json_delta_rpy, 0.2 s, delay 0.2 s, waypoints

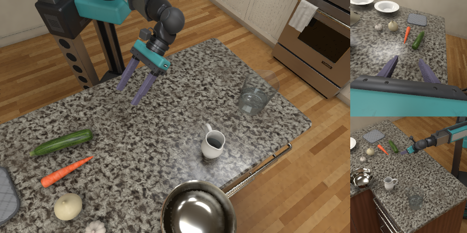R 415 -584 145, -37 -65 -67, -87 50 -1, 73. Camera 688 -953 683, -15 52 -84, 95 31 2

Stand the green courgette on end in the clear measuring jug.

{"arm": {"position": {"x": -62.1, "y": -71.5, "z": -29.3}, "rotation": {"roll": 5.6, "pitch": -3.8, "yaw": -14.1}}}
